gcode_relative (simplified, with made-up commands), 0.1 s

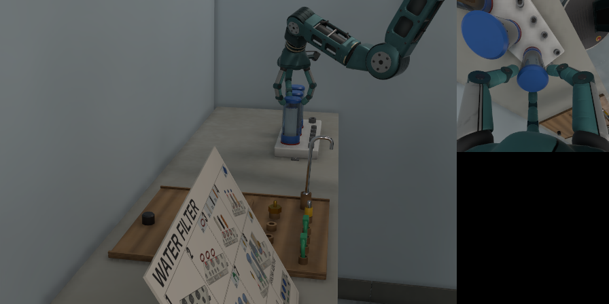R 498 -138 166, -1 0 -100, -52 85 1, 55, tips 0 -36 152, 31 18 152, -31 18 152. Base. Camera -17 1489 554, 38 -87 -31, -91 -41 1

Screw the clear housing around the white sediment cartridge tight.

G91 G1 X0.0 Y0.0 Z0.0 A-0.1 B-0.1 C5.9 S51.7
M100 (thumb) 0.0 1.1 1.1
M100 (index) -1.6 -1.2 1.1
M100 (middle) 1.5 -1.2 0.5
